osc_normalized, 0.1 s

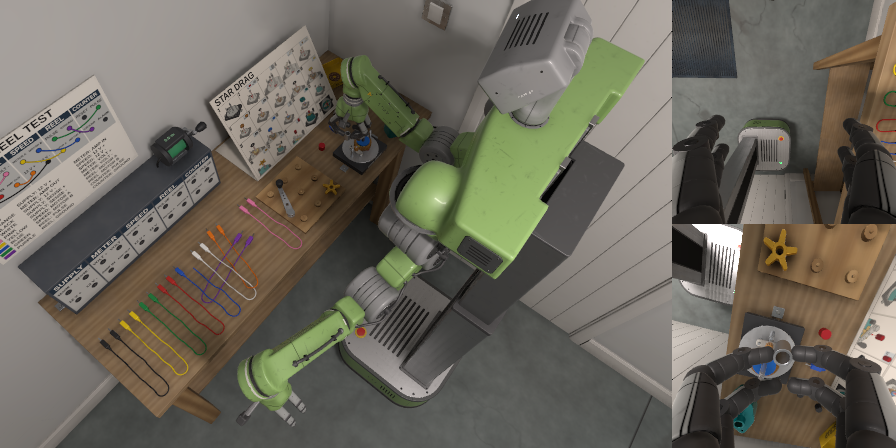R 486 -162 132, 1 1 -100, 96 29 1, 15, tips 18 -16 130, 18 14 131, -18 11 129, -18 -10 129. L 150 567 152, 1 -1 -100, 100 0 1, 126, tips 18 74 147, 18 -74 147, -18 -74 147, -18 74 147. Base. Camera -26 639 1309, 26 -39 -88, -79 -62 4

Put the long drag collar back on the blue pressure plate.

[-0.030, -0.091, 0.019, 0.002, -0.001, -0.095, 1.00, 0.000, 0.009, -0.001, 0.000, -0.013, -0.006, 0.000, -0.009, -0.001, 0.000, 0.010, -0.002, 0.000, 0.000, 0.000, 0.000, 0.000, 0.000, -1.00, 0.000, 0.000, 0.000, 0.000, 0.000, 0.000, 0.000, 0.000, 0.000, 0.000, 0.000, 0.000, 0.000, 0.000, 0.000]
